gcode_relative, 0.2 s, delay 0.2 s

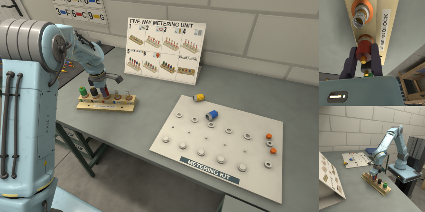R 569 203 75, 1 0 -100, -88 -48 -1, 28. Base. Camera 118 -313 599, 63 33 -70, 42 -91 -5

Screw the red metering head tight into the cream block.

G91 G1 X1.3 Y5.9 Z-0.1 A0.4 B0.3 C-24.7 S20.3
